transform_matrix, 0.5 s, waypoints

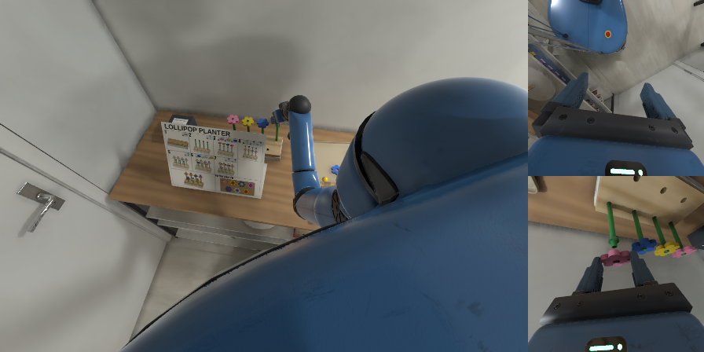R 589 -476 207, 59 -15 -80, 24 97 0, 49. L 138 215 113, 0 0 -100, 0 100 0, 94. Base. Camera 85 -38 864, 41 -29 -87, -58 -82 0
right matrix: -0.771 0.244 0.588 0.589 0.194 0.970 -0.147 -0.476 -0.606 0.000 -0.795 0.207; gripper: 0.049
left matrix: -1.000 0.001 -0.001 0.138 0.001 1.000 -0.001 0.215 0.001 -0.001 -1.000 0.113; gripper: 0.094
base: 0.000 0.000 0.000

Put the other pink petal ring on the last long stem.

right matrix: -0.771 0.244 0.588 0.589 0.194 0.970 -0.148 -0.476 -0.607 0.000 -0.795 0.191; gripper: 0.040
left matrix: -1.000 0.001 -0.001 0.137 0.001 1.000 -0.001 0.215 0.001 -0.001 -1.000 0.113
